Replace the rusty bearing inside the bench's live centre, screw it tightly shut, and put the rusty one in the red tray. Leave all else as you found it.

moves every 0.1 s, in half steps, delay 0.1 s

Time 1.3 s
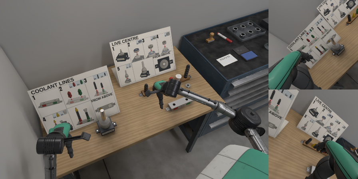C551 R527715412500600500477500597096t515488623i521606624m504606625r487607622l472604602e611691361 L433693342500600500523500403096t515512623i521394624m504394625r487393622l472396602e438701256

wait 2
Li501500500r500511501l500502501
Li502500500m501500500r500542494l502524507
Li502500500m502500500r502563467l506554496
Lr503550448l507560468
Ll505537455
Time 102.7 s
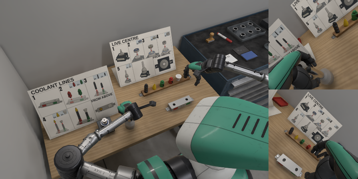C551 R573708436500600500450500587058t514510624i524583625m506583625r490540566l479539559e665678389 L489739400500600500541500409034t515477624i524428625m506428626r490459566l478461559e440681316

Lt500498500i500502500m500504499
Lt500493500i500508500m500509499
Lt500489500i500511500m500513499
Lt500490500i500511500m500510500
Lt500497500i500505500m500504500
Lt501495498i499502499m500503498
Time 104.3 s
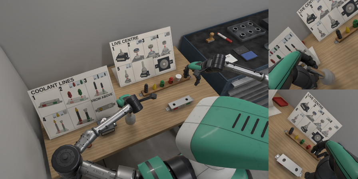C551 R573708436500600500450500587058t514510624i524583625m506583625r490540566l479539559e665678389 L488719400500600500542500409012t515466623i525440625m508439625r490459558l479460553e440673314

L479416498500474500500r500499498e509468506
L467444496500454500500e508472513
L456476494500440500500t504468484i495515493r500499499l500499499
L450492495498434500500
L448496495500432502500
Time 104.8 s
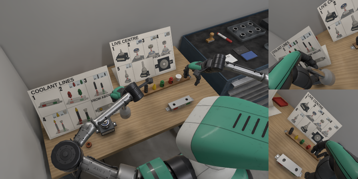C551 R573708436500600500450500587058t514510624i524583625m506583625r490540566l479539559e665678389 L480708399501600500573499432013t515467623i524440625m509439625r490458556l478459551e442668317

L448496495500432502500
L450496493500432502500t505466484i497516494e514480524
L452498492498432500500e518460519
L452494492500430500500e524446518
L450494493500432502500e525446516
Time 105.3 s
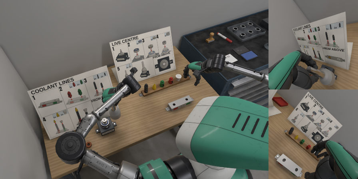C551 R573708436500600500450500587058t514510624i524583625m506583625r490540566l479539559e665678389 L467708398501600500599499485013t515467623i525440625m509439625r490458556l478459551e446662323

L450494493500432502500e528448517
L450498493498434502500t506468485i496515494e530450517
L454504492500438500500e526464520
L466524494500456500500e513492518
L483540497500476500500e503512516
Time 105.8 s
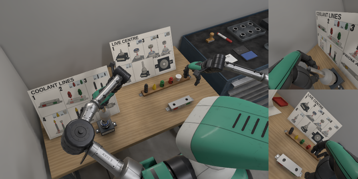C551 R573708437500600500450500587058t514510624i524583625m506583625r490540566l479539559e665678389 L456711397501600500593499538013t516467624i524440625m509439625r490458556l478459551e452653327

L495544497e498518513
L500532498500498502500e497514507
L502516498t504469486e498506502
L502502498500500500500e500502502
Le500500500
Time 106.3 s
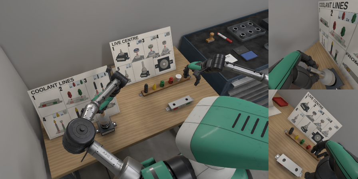C551 R573708437500600500450500587058t514510624i524583625m506583625r490540566l479539559e665678389 L455719396500600500591500541013t516467624i524440625m509439625r490458556l478459551e451656329

hold
hold
L502496498498500500500
L503498495492500503500i498514494
L503502495492500503500
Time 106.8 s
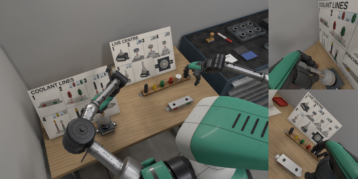C551 R573708436500600500450500587058t514510624i524583625m506583625r490540566l479539559e665678389 L455719396500600498591501541013t516467624i524440625m509439625r490458556l478459551e452656329

L502504498
L502506498498500500500
L502506498
L502506498
L502504500
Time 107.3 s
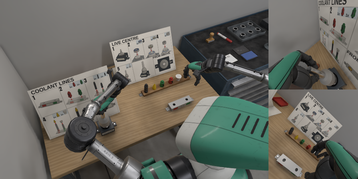C551 R573708436500600500450500587058t514510624i524583625m506583625r490540566l479539559e665678389 L455722396499600495591503541013t516467624i525440625m509439625r490458556l478459551e452657331

L502504500
L502508500
L500512500502500500500
L500506500504500499500
L502504498506500499500e497498494
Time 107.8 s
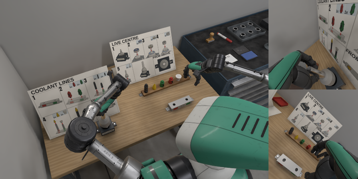C551 R573708437500600500450500587058t514510624i524583625m506583625r490540566l479539559e665678389 L455725396499600496591503541013t516467624i525440625m509439625r490458556l478459551e452658331

L502502498508500499500e497496492
L502502498506500499500e497498492
L500504500e497502496
Le500502502
L500500500t505468485i497512496m496520489
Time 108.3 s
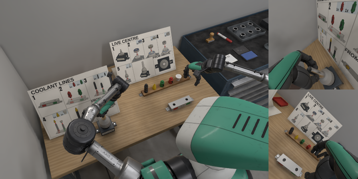C551 R573708436500600500450500587058t514510624i524583625m506583625r490540566l479539559e665678389 L455726396500600500591501541013t516468624i525441624m509439625r490458556l478459551e451658330

hold
hold
hold
L500494500
hold
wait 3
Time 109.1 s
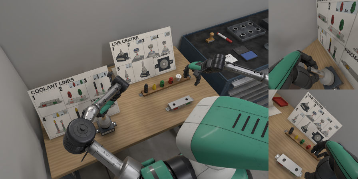C551 R573708436500600500450500587058t514510624i524583625m506583625r490540566l479539559e665678389 L455726396500600500591500541012t516467624i525441625m506440625r490458556l478459551e451658330

hold
Li496513494m499519489
hold
L500496498500506500500t505472488i497512496m501513493
L498498498500528500500t504476490m504502499r499499499
L498498500502556498500t503479492i498512496
L494500503502586498500t499482493i498511496m502501499e470500436
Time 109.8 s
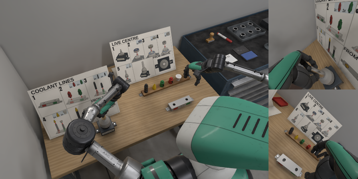C551 R573708436500600500450500587058t514510624i524583625m506583625r490540566l479539559e665678389 L456726396500600499594501535009t519466623i525438626m503446622r490457556l478459551e450658328

L495500505500604500500t497485495i497510497m502500500
L495498507500614500500t496487496i497509497m502499501e464512403
L497498509500616500500t496488496i497508497
L499498508502618498500t495488496i497509497m501498501e469550394
L503498508502616500500t495487495i498510497
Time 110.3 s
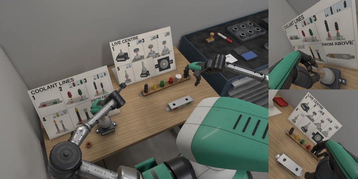C551 R573708436500600500450500587058t514510624i524583625m506583625r490540566l479539559e665678389 L455726395500600499582500443011t519468624i525437625m505445622r489457555l478458551e440664302

L505500505502612500500t498482493i498511496m501502499
L505500505502608500500t501477491i497513495m500505498
L505500503502602498500t503475490i497513495m500508497
L506500501500596498500t503472488i497514495m500509497
L504500501500592498500
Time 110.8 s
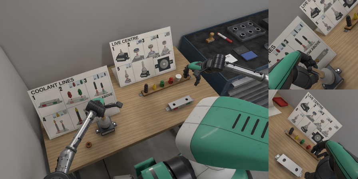C551 R573708436500600500450500587058t514510624i524583625m506583625r490540566l479539559e665678389 L454726396500600500504500400011t514467624i524439625m505443623r489457555l478458551e438672290

L506500501500594498500
Re500500498 L506500501500596498500t503475490i497513495m501507497e497518541
L506502499500604498500t503477491i497512495
L506502499498610498500t503479492i497511496m501505498
L506502497498616500500t502481493i497511496m500504499
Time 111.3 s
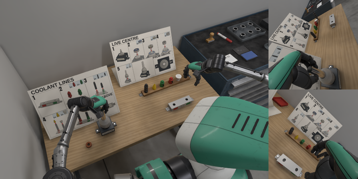C551 R573708436500600500450500587058t514510624i524583625m506583625r490540566l479539559e665678389 L454726397500600501428501431012t514467624i525439625m505443623r489457555l478458551e438675301

L506502497498614500500t502482493i497510496e519500606
L505502495498604500500
L503502495496588501500t502481493i498511496m501503499
L503502495496556501500t502477491i498513495m501505498
L501500496496524501500t503474490i497514495m501506498
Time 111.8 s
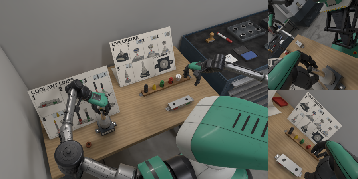C551 R573708437500600500450500587058t514510624i524583625m506583625r490540566l479539559e665678389 L455726397501600501401501510012t515468624i524439625m505444623r489457555l478458551e443676322

L501500494
hold
Lt502475490m500505498
L502494498500500500500t502476490
hold
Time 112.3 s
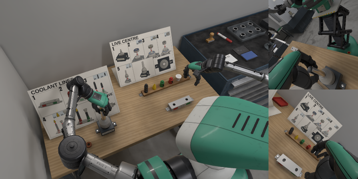C551 R573708437500600500450500587058t514510624i524583625m506583625r490540566l479539559e665678389 L455726397502600501401501515012t515468624i524439625m505443624r489457555l478458551e443676323

hold
hold
L502494500500500500500
hold
hold
hold
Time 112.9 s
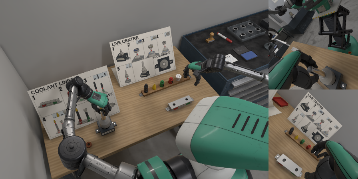C551 R573708436500600500450500587058t514510624i524583625m506583625r490540566l479539559e665678389 L455726397503600502401502516012t515467623i524438625m505443624r489457555l478458551e443677323

L504502497497498505500t501483494i498511496m500503499
L503506495495496505500t500495499i499503499m500501500
L501506494495494505500t500501500i500499500m500499500
L501506496496488503500i500498500m500498500
L499504496498468502500t501500499i500497500m500497500
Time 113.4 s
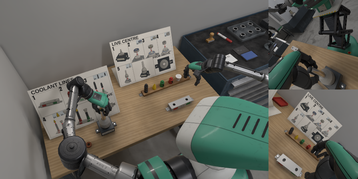C551 R573708437500600500450500587058t514510624i524583625m506583625r490540566l479539559e665678389 L455726397501600501401501511016t514471624i524438625m505443623r489457555l478458551e443677322

L499502496498444502500t501501499i500497500m500497500
L499500494498418502500t501503500i500495500m500493501r500501502l500500501e477494419
L499500496500398502500t501504500i500497500m501493501r500502504l500501504
L499498496502388500500t500503501m501494502r501503505l500501503
L500500498502386500500t500501501r500501506l501502505
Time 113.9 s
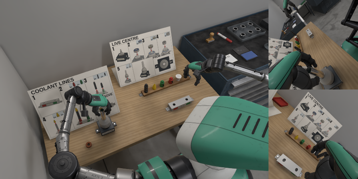C551 R573708436500600500450500587058t514510624i524583625m506583625r490540566l479539559e665677389 L455727397500600500412499452025t515474624i524433625m506435624r490459558l478459553e439676309

L500498500502392500500r500500504l501500503
L500498500502396502500m500499500r500500504l500499503e499492437
L500498500502400502500l500500502
L502496500502404500500r500500502
L502498500502404500500
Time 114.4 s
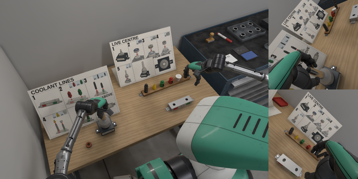C551 R573708436500600500450500587058t514510624i524583625m506583625r490540566l479539559e665677389 L455727396500600499491499400027t515475625i524433625m506432625r490460565l478460558e437675290

L500498500500400502500r500500501l501500501
Re500500502 L500498502500396502500e502476542
L500498502500392502500l501501501
L498498502500388502500
L498498502500386502500e516470599
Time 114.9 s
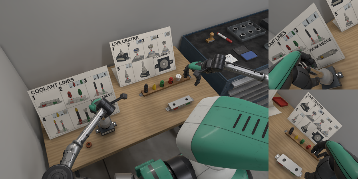C551 R573708436500600500450500587058t514510624i524583625m506583625r490540566l479539559e665677389 L455727396502600500573499431027t515475625i524433625m506432625r490460566l479461560e438671301

L498498502501386504500
L498498502499386504500e532478608
L500500500498388502500
L500498500498396502500e540480586
L500498498498414502500e539474568
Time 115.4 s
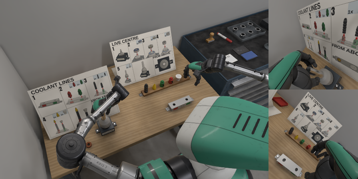C551 R573708436500600500450500587058t514510624i524583625m506583625r490540566l479539559e665677389 L455727396501600501598499520027t515475625i524433625m506432625r490460566l479461560e446666325

L498496500498448502500
hold
hold
hold
hold
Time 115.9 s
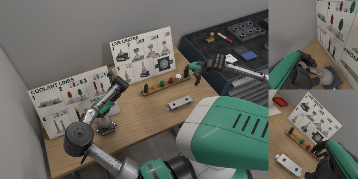C551 R573708436500600500450500587058t514510624i524583625m506583625r490540566l479539559e665678389 L455727396500600500591500541027t515475625i524433625m506432625r490460566l479461560e449664330

hold
L500500500500502500500t500496500i500502501m500504500
Lt500494500i500504501m500505500
L500500498500504500500t500494500i500505500m500505500
L500498500500506500500t500495500i499506500m500505500
L500498500500508500500t501492497i499505498m500504498
L500500500500514500500t502479492i498511496m499510495r500500497l500500498
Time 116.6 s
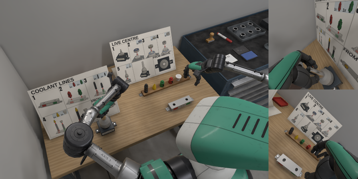C551 R573708436500600500450500587058t514510624i524583625m506583625r490540566l479539559e665678389 L455727396500600500592500538016t515469625i524439626m506437626r490460566l479461560e449664329

L500500500500536500500t503472488i498513495m499514493e489492475
L500498500500562500500t502477491i498511496m500511495r500500497l501500497
L500498498500590500500t502476490i498511496m500512495r500500497l501499497
R500500498 L500498498500612500500r500500497e464506405
L500498498500624500500t501475490r500500497l500500498
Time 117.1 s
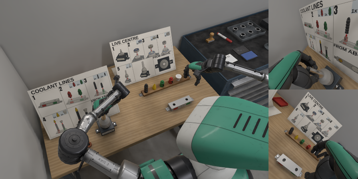C551 R573708436500600500450500587058t514510624i524583625m506583625r490540566l479539559e665677389 L455727396500600500599500489013t516467624i523440625m506439625r490460562l479460556e443664316

L500498500500624500500t501473489i498513495m500513494r500500497l500500498
L498498500500620498500t501472488l500500498e478536390
L498498500500616498500t501473488r500499497l500499498
L498498500502608498500t500474489i498512496m500512494l500499498
L498498500502600498500t500475490i498511496
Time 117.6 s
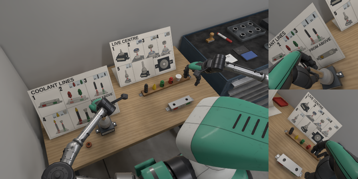C551 R573708436500600500450500587058t514510624i524583625m506583625r490540566l479539559e665678389 L455727396500600499540499408013t516467624i524440625m506439625r490459558l479460553e438671292

L498498500502594498500t500476490m499511495r499499499l500499499
L498500502502594498500t500477491i498510496e500506502
L498500502500592498500t499478492i498509497r500498499
Re500500498 L498500502500596498500t499479492m500510496e497516539
L498500502500608498500
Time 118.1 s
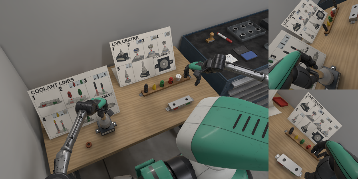C551 R573708436500600500450500587058t514510624i524583625m506583625r490540566l479539559e665677389 L455727396499600499460499408013t516467624i524440625m505439625r490458556l478459551e437674293

L498500502500618498500m500509496
L501500504498624498500m500510496
L501500504497620496500m500510495
L501500504497610496500t498478491i498510496
L503500504498586498500e528500588
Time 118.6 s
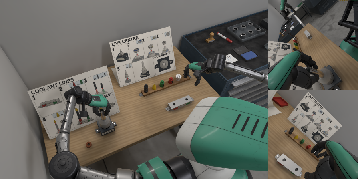C551 R573708436500600500450500587058t514510624i524583625m506583625r490540566l479539559e665677389 L455727396500600501401500485013t516467624i524440625m506439625r490457556l478459551e441678317

L503500504498548498500t498477491i498511496m500511495
Lt499474489i498512495m500513494
hold
hold
Lt499477491i498510497m499511495
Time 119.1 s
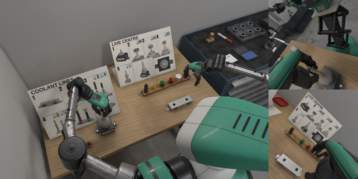C551 R573708436500600500450500587058t514510624i524583625m506583625r490540566l479539559e665677389 L455727396500600500401500515013t516467624i524440624m507438625r490457556l478459551e443677323

L504500501500498500500t499490497i499504499m500505498
L504500501500496500500t500501500i500499500m500499500
L504500501498488500500t500501500
L502500502498468500500t500501500i500498500m500498500
L502500502500444500500t500501500i500498500m500497500
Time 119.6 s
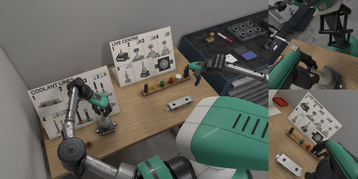C551 R573708436500600500450500587058t514510624i524583625m506583625r490540566l479539559e665677389 L455727396499600500400499505017t516470624i524438625m506437625r490457556l478459551e442677320

L500498500502418500500t500503500i500496500m500496500e478494421
Re498504500 L500498498502398500500t500503499
L500496498502388500500
L502500498502388500500t500501500i500498500r500500503l500501501
L502496500502392500500m500499500r500501504l501502505
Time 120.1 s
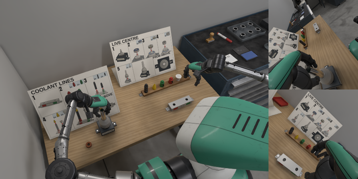C551 R573708436500600500450500587058t514510624i524583625m506583625r490540566l479539559e665678389 L455727396499600499430499429025t516473624i524434625m506433625r490457557l478459551e437677299

L502498500502398500500t499501501r500502507e499494439
L502498500502402500500i499499501l500501503
L502498500502406500500r499500503l500500502
L500498500502404502500r500500502l500500502
L500498502500402502500r500500502e503484518
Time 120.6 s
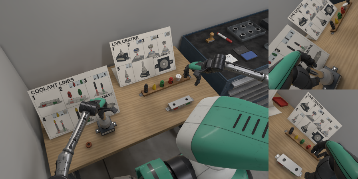C551 R573708436500600500450500587058t514510624i524583625m506583625r490540566l479539559e665677389 L455727396501600500508500400027t515474625i524433626m506432625r490459564l478461557e437676290

L500498502500398502500l500500502
L500498502500392502500r500501501
L498500502500388502500r500501501e510470590
L498500502500386502500l501500501
L498500500498386502500
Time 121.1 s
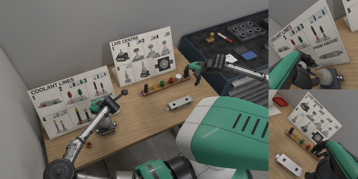C551 R573708436500600500450500587058t514510624i524583625m506583625r490540566l479539559e665677389 L455727397501600501585500447027t515474625i523433626m506432625r490460566l478461559e439670306

L500500500498386500500e532480608
L500500500496388501500
L500500498496398501500e540480586
L502502498496414501500e541466568
L500496498498448502500
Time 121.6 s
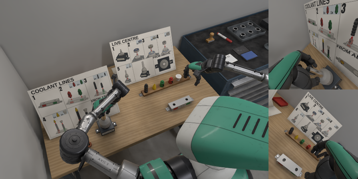C551 R573708436500600500450500587058t514510624i524583625m506583625r490540566l479539559e665677389 L455728396501600501594499533027t515474625i523433626m507432625r490460566l479461560e448665328

hold
hold
hold
L500500500t500499500i500502500
Lt500494500i500506500m500504501
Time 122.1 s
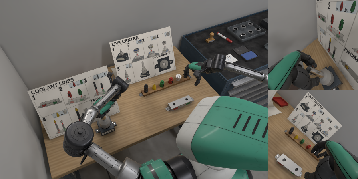C551 R573708436500600500450500587058t514510624i524583625m506583625r490540566l479539559e665677389 L455727396500600500591500541027t515474625i523433626m506432625r490460566l479461560e449663329

L500500500500502500500i500506500
L500500500500504500500t500495500i500506500m500505500
L500500500500506500500t500499499i500502499m500501499
L500500500500508498500t501486495i499508497m499507497r500499499l500500499
L500500500500514498500t503474490i498513495m499512495r500500497l500500497
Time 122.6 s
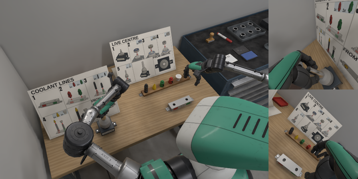C551 R573708436500600500450500587058t514510624i524583625m506583625r490540566l479539559e665677389 L455727396500600500593500538015t515468624i524439625m506437625r490460566l479461559e449663329

L500498500500536500500t504467485i497517493m499515493
L500498498500562500500t504467485i497517493m500515493r500500497l501500497e482490457
L500498498500592500500m500515493r500500497
L498498498500612500500t503469485r500500497l501499498
L498498498500622500500t503468484r500500497l500500498e464520389
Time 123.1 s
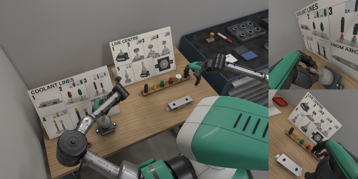C551 R573708436500600500450500587058t514510624i524583625m506583625r490540566l479539559e665677389 L455727396500600500598500478012t516467624i524441625m506438625r490460561l479460555e443663316

L498498500500624500500t502471487i497515494m499514494r500500497l500500498
L498498500500622500500t501473489i497513495m499512495l500500498
L498498500500618498500t501476491i497512496m500511495r500499498l500499498
L498498500500608498500t500478492i498511496m500510496e494530432
L498500500502598498500t500480492i498511496m500509496l500499499
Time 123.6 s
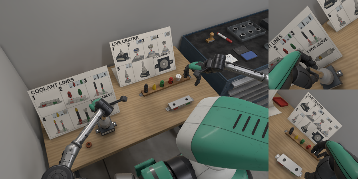C551 R573708436500600500450500587058t514510624i524583625m506583625r490540566l479539559e665677389 L455727396500600498531498405013t516467624i524441625m506439625r491459558l479460552e438671293

L498500500502594498500t500481493i498509497m500508497r499499499l500499499
L498500500502592498500t499482494m500507497
L496500503500592498500t499481493m500508496r499499499
L496500503500598498500t499480492i498511496r500498499e499514539
L498502502500608498500t499479492
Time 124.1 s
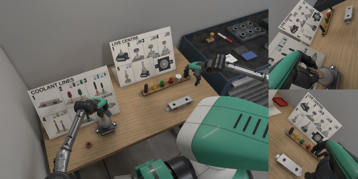C551 R573708436500600500450500587058t514510624i524583625m506583625r490540566l479539559e665677389 L455727396499600499452499412013t516467624i523440625m506439625r490458556l478459551e437674294

L498502502499616496500t500476491i498512496m500510496
L499500504497622496500t500474489i498514495m500511495
L501502504497622496500m500512495
L501502504498612498500
L503500504498588498500t499476490i497513495m499511495
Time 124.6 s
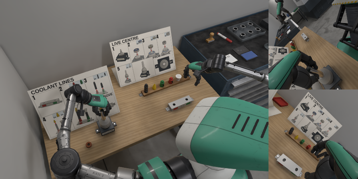C551 R573708436500600500450500587058t514510624i524583625m506583625r490540566l479539559e665678389 L455727396500600500400500494012t516467624i524441625m506438625r490457556l478459551e441677317

L502500502498548498500t499477491i497512495
Lt499478492m500510496
Lt499479492i498511496
Lm500509496
Lt499482494i498510497m500508497
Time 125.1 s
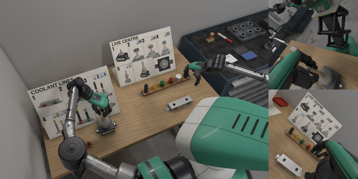C551 R573708436500600500450500587058t514510624i524583625m506583625r490540566l479539559e665678389 L455727396500600500401500515013t516467624i524440625m506438625r490457556l478459551e443678323

Lt499492498i499504499m500503499
L505500503500498500500t500501500i500499500m500499500
L503500504500496500500t500501500
L502502502500492500500t500501500i500498500m500498500e499494492
L502500502500472500500t499501500i500498500m500497500e491494475
L502500500500448500500t499504500i500495500m500495500
L500500498500422500500t499505499i500494499m500497500r500501502l501502503
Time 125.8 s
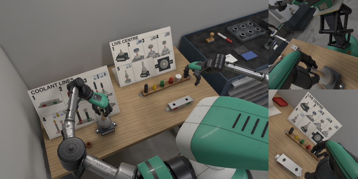C551 R573708437500600500450500587058t514510624i524583625m506583625r490540566l479539559e665677389 L455727397499600500400499502020t516471624i524437626m506435625r490457556l478459551e441677318

L500498498500402500500t499504500i500496500r500502506l500502505e477496409
L500496498502390500500t499502500m500499500r500501504l500501504
L502498498502388500500r500503504l500500502
L502498500502392500500t500499500r500502504l500500502
L502498502502396500500
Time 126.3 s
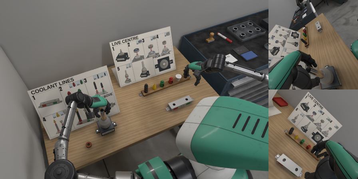C551 R573708436500600500450500587058t514510624i524583625m506583625r490540566l479539559e665677389 L455728396500600499434499425028t515475624i524432626m506432625r490460562l478460556e437677296

Re500500502 L502496502502400502500e502490453
L502498500502404502500r500499501l501500502
L500498500502406502500r500499501
L500500500502402500500r500499501
L500498502500398502500l500500501
